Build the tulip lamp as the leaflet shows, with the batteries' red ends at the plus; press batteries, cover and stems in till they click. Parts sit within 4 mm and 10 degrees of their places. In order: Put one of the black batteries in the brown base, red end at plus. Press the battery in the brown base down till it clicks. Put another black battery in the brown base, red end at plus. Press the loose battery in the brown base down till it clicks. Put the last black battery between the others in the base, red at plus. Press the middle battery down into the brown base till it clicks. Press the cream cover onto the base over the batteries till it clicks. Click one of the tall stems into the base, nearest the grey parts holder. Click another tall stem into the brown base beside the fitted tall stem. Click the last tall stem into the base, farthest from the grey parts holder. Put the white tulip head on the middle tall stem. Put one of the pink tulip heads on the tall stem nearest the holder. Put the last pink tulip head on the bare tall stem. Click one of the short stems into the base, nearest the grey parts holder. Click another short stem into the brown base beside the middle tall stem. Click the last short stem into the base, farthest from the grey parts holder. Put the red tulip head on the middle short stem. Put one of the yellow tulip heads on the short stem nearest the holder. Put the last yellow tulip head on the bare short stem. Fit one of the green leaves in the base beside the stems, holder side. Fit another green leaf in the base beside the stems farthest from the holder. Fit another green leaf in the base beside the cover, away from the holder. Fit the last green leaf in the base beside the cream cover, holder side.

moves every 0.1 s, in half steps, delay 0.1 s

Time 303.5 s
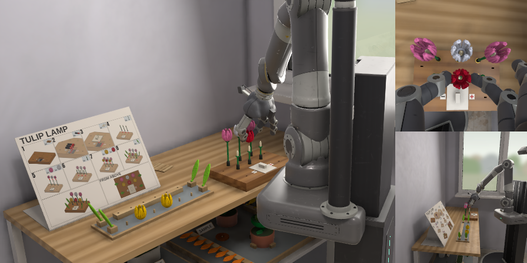C519 R536665709475590537575495565029t500473676i530595676m500525678r470595676e567538610

hold
hold
R500504500
R500510500
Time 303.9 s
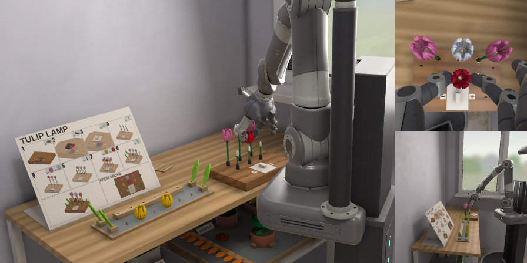C519 R536665709475590537575494565029t500473676i530595676m500525678r470595676e567538611

R500516500
R500518500
R500520500
R500520500
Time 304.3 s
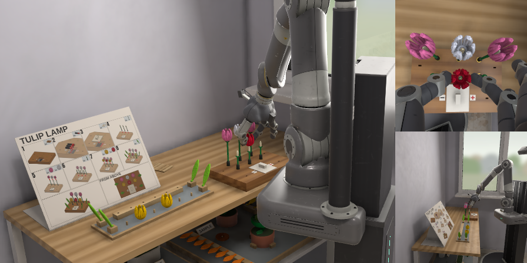C519 R536669709475590537575494565029t500473676i530595676m500525678r470595676e566539614

R500518500
R500514500
R500508500
hold
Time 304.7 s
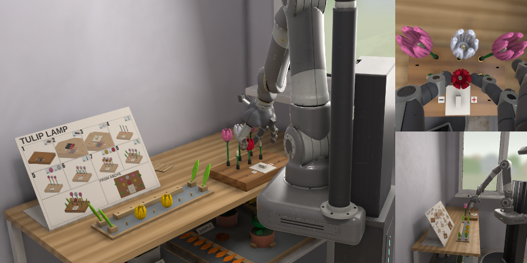C519 R536672709475590537575494565029t500473676i530595676m500525678r470595676e565539616

hold
R500498500t500506499m500492498
Rt500502499m500497499
Rt500499500m500501500
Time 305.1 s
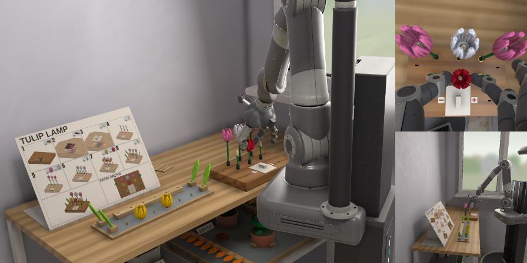C519 R536672709475590537575494565030t500472676i530595676m500525678r470595676e565539617

Rt500498500m500502500
Rt500497500m500503500
R500496500t500495500m500504500
R500486500t500495500i500514492m500504500r500514492
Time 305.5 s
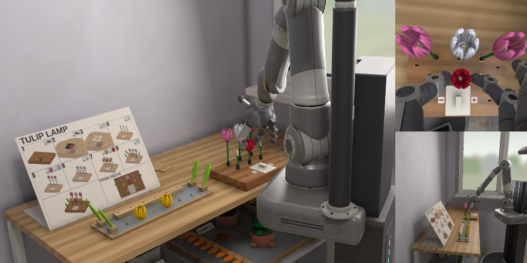C519 R536672709475590537575494565035t500470676i530595676m500528678r470595676e565539617

R499476498i500519489m500504500r500522487
R500462500i500520488r500523486
R496452498i500517488r500516489
R476454481497504500500i500512491r500509492
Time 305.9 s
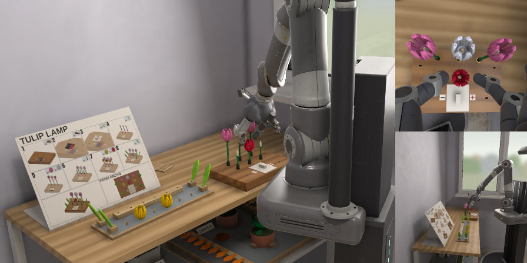C519 R535664709475589537575494565043t500466676i530616664m500532678r470619662e568538609

R452464458495510496500r500505495
R436488443494514495500i500504497r500503497
R424510434492516496500r500503497
R420518432490516497500r500503497
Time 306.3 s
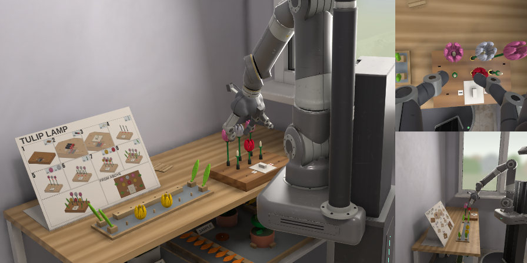C519 R522661697481592535581494558044t500466676i530624658m500533678r470620661e568538601

R420516432490516497500i500501499r500503497
R421518429490516497500i500502498r500503497
R421518429492516499500r500503497
R420518432492516499500r500503497
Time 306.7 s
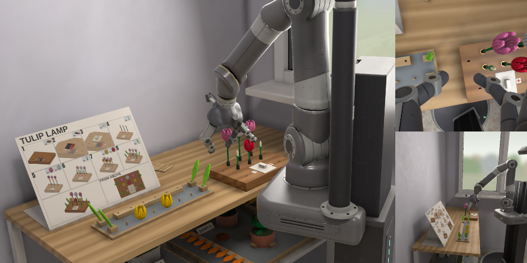C519 R505665681488594531588495548044t500466676i530623659m500533678r470617664e565538602

R420518432490516497500
R419520430490516497500r500505496
R419518430492516496500r500506495
R422518431492516496500r500505496
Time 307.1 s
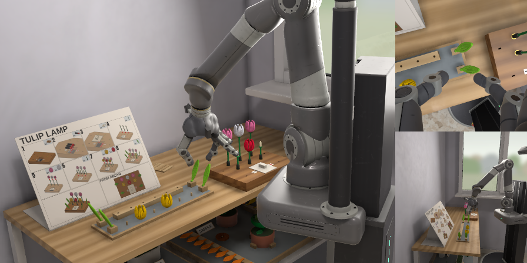C519 R487669665495596527593494537044t500466676i530623659m500533678r470618663e558539612

R420518432490516497500r500505496e454516566
R420518432490516497500r500505496e447520566
R424520434492516499500r500505496e441524558
R437524445494512499500
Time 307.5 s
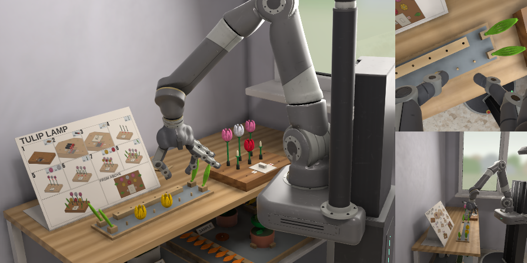C519 R470673650501598521597494525044t500466676i530623659m500533678r470623659e546543626

R456528460494508499500
R477528479r500502498
R494522495
R500512500
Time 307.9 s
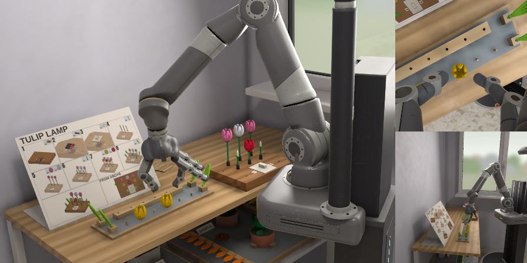C519 R464679644503598519597493521044t500466676i530623659m500533678r470623659e538547631

hold
hold
hold
hold
R500516500500502500500
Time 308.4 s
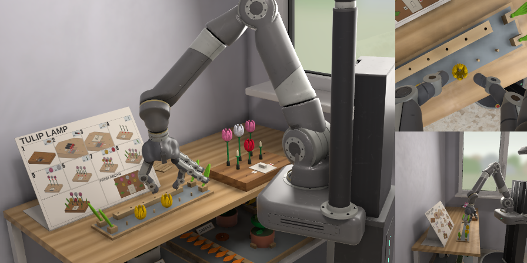C519 R464679644502598519597494521044t500466676i530623659m500533678r470623659e537547631

R502534499497502500500
R500540500
R500534500t500504500i500502498m500496500r500502498
R502526499t500505500m500495500
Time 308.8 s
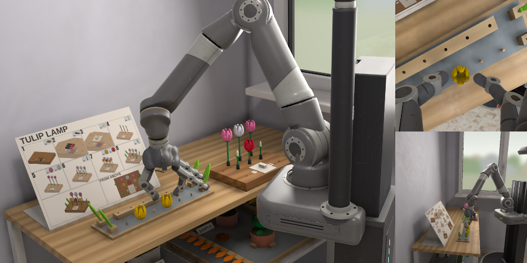C519 R464686644503598517598494521044t500466676i530623659m500533678r470623659e534550634

R502516499t500505500m500495500
Rt500505500m500495500
Rt500505500m500495500
Rt500505500m500495500
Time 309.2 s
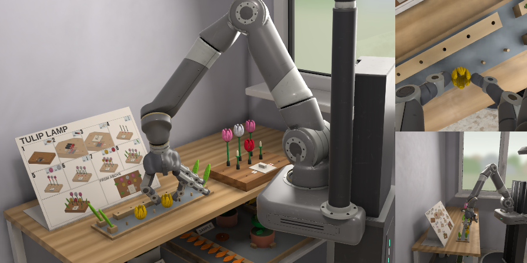C519 R464689644503598517598494521032t500471676i530622660m500527678r470622659e532551635

Rt500501499m500498499
Rt500503499i500501499m500493498r500501499
R500496500t500506498i500497503m500489496r500496503
R500476500t500507498i500493506m500488496r500492506
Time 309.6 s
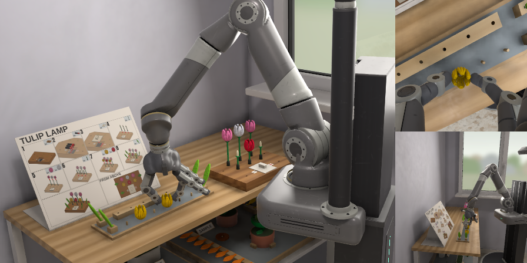C519 R464689644503598518598494521029t500472676i530621661m500525678r470620661e532551635

R501450502t500508498i500491507r500492506
R510424510i500491506r500495504
R523412521i500493505r500498501
R545428541500502500500i500494504
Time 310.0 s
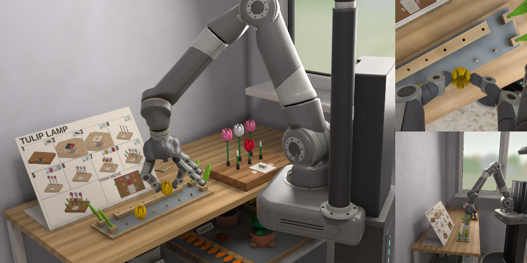C519 R465676646502598518598494521029t500472676i530611668m500524677r470608670e538547630

R567456560i500493505
R578476572i500495503r500502498
R580482575
R581486572502500499500i500502499
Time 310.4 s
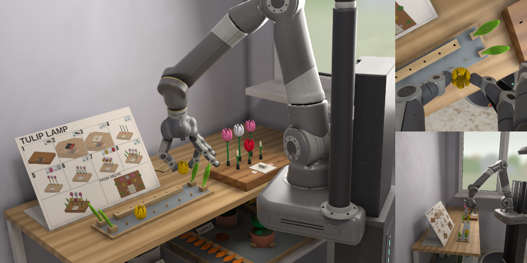C519 R480667659502598518598495520029t500473676i530604673m500524677r470603674e552541620

R581486572
R579486574
R579486574
R581486572
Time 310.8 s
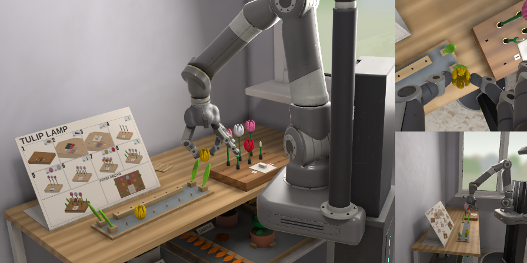C519 R500663678502598518598494520029t500473676i530606672m500524677r470602674e560539612

R581486572
R581486572
R578488572
R563498558502500499500
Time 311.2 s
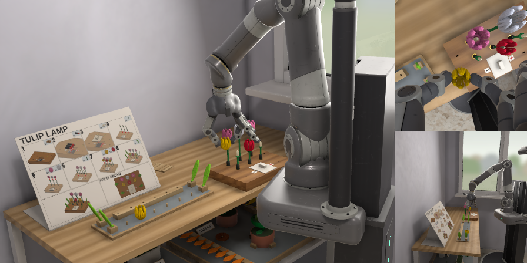C519 R516661692502598518598494520029t500473676i530606672m500524677r470602674e562539612

R544510540
R523516521
R506516505
hold
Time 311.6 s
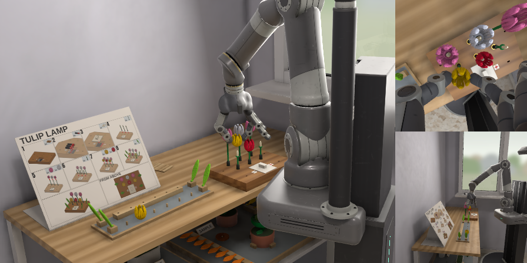C519 R524663700502598518598494520029t500473676i530606672m500524677r470602674e563539616

R499502498
hold
hold
R500506497
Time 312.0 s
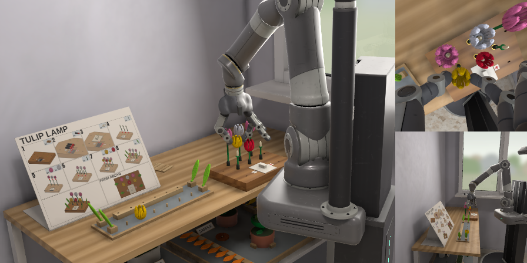C519 R524663700502598519598494520029t500473676i530606672m500524677r470602674e563539616

R500512497
R500516500
R500518500
R500520500
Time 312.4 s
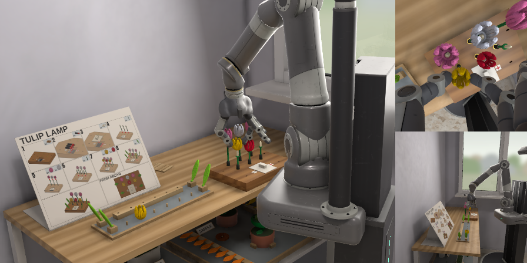C519 R524667699502598518598494520029t500473676i530606672m500524677r470602674e562540618

R500520500
R500518500
R502516499
hold
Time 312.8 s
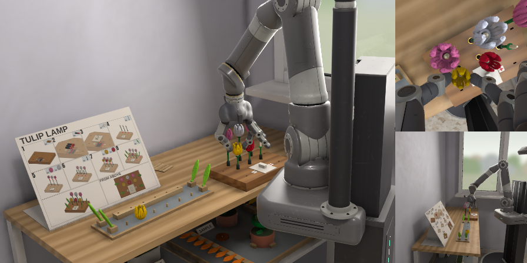C519 R524671699502598518598494520029t500473676i530606672m500524677r470602674e562540621

Re506500505
hold
R500500500
hold
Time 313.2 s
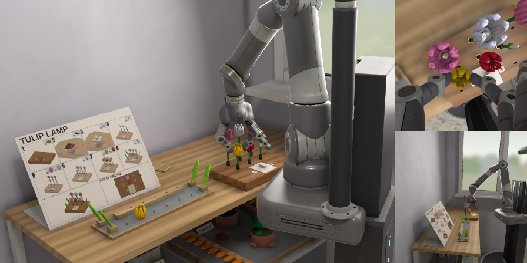C519 R524671699502598519598494520029t500473676i530606672m500524677r470602674e563540622

Rt500506498m500492498r500505497
Rt500502499i500501500m500497499r500502499
R500498500t500499500m500501500r500501500
Rt500498500m500502500
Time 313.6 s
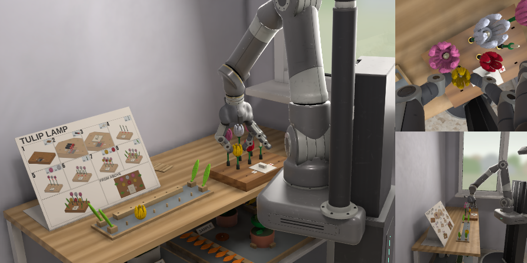C519 R524671699502598519598494520030t500472676i530606672m500526678r470603674e563540622

Rt500496500i500500501m500503500
Rt500495500i500498502m500504500r500499501
R500498500t500495500i500508494m500505500r500511493
R500488500i500513491r500512492
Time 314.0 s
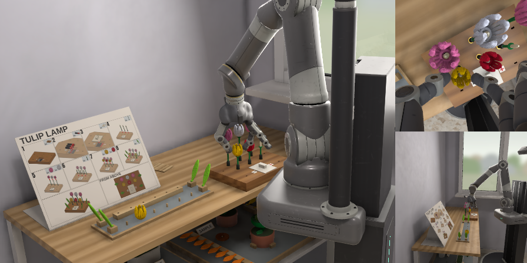C519 R524671699502598519598494520039t500467676i530605672m500530678r470604673e563540622

R500474500i500510493r500517488
R500462500i500511491r500511491
R495456496i500509493m500501500r500505496
R473466477500496500500i500508493r500505496
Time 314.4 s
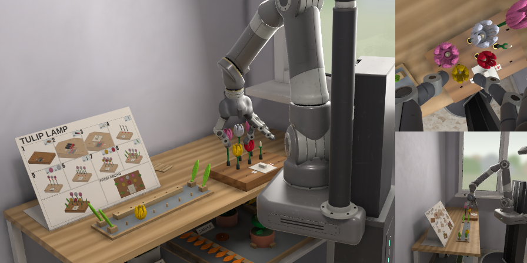C519 R524664699502598519598494520043t500466676i530618663m500532678r470617664e563539618

R448484454500494500500
R432502438499494498500
R426512433500494500500i500503497r500505495
R425516431500492500500
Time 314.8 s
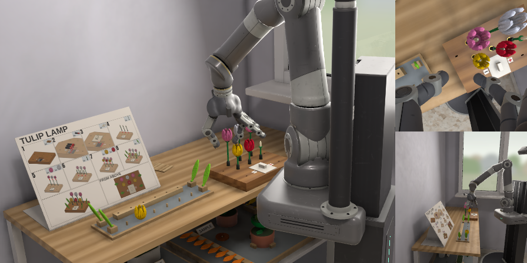C519 R512662688502598519597493524043t500466676i530622659m500532678r470621660e562539612

R423514430498492501500
R423514432498492501500r500503497
R423516432498492501500r500503497
R425516431498492501500r500503497
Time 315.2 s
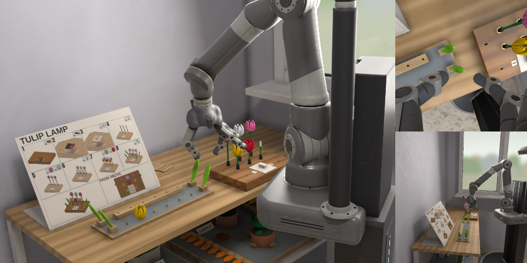C519 R495665673501598519595493530044t500466676i530622659m500532678r470620661e560539612

R425516431500492500500r500503497
R425516431500492500500r500503497
R423516432498492501500r500503497e467512539
R425516431498492501500r500503497e461516541
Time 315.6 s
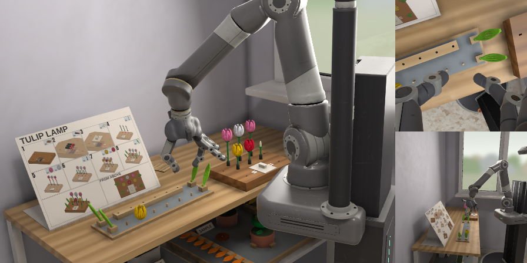C519 R478669657501598519593493535044t500466676i530622659m500532678r470617663e553540619

R423514432500492503500e454518536
R422514431500492503500r500505496
R425516431498494501500
R426516433498494501500
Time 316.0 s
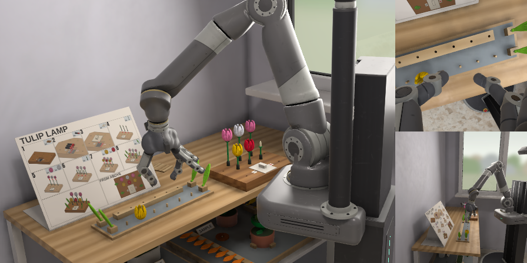C519 R459673639499598519591493541044t500466676i530622659m500532678r470619662e539546629

R427516435500492500500r500505496
R440520445501492502500r500504496
R457526462e454524512
R480526480r500504496
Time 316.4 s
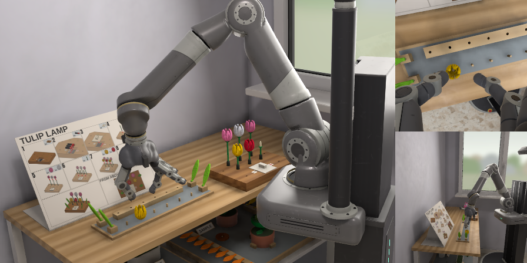C519 R445677627498598519589493545044t500466676i530622659m500532678r470621660e526552631

R494522495498498501500
R500512500
hold
R501500502
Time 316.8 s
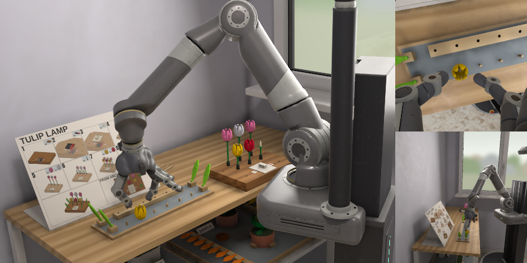C519 R445680626498598519589493546044t500466676i530622659m500532678r470621660e523554632

hold
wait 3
R503500500
hold
hold
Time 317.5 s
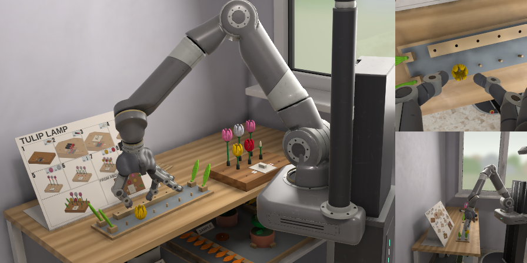C519 R445681626498598519589494546044t500466676i530622659m500532678r470621660e524554632

hold
R500516500500502500500
R498534501498502501500
R497540500
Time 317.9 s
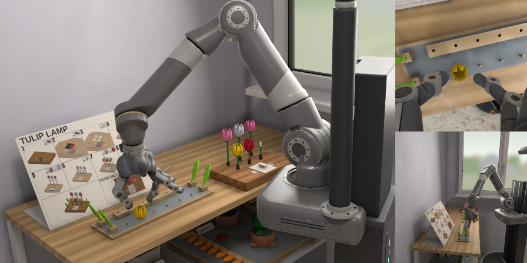C519 R445683626498598518589494545044t500466676i530622659m500532678r470621660e523554632

R500536500t500504500i500503498m500496500r500503497
R502526499t500505500
R502516499t500505500m500496500
R500506500t500505500m500496500r500504496
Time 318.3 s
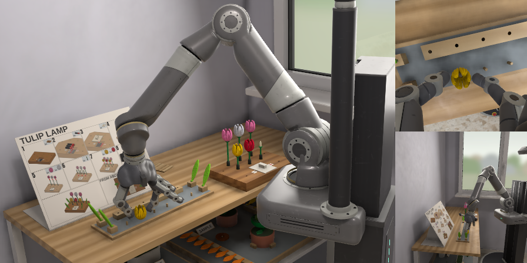C519 R445690626497598518589494545037t500469676i530624658m500529678r470620661e519557634

Rt500505500m500496500
Rt500505500m500496500
Rt500501500m500499500
Rt500503499i500497502m500494498r500503497
